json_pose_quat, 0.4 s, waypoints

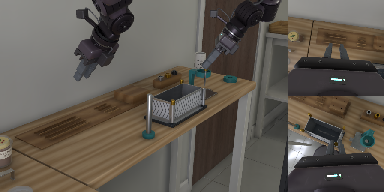R 285 -107 156, 50 27 -82, 46 -89 -1, 13. L 444 307 184, 57 3 -82, 5 -100 0, 24. Base. Camera -309 1037 503, 56 -75 -34, -80 -60 2
{"right": {"position": [0.285, -0.107, 0.156], "rotation": [0.075, -0.927, -0.226, -0.289], "gripper": 0.013}, "left": {"position": [0.444, 0.307, 0.184], "rotation": [0.009, -0.954, -0.021, -0.300], "gripper": 0.024}, "base": [0.000, 0.000, 0.000]}

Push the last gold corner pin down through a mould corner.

{"right": {"position": [0.286, -0.107, 0.141], "rotation": [0.073, -0.925, -0.231, -0.292], "gripper": 0.000}}
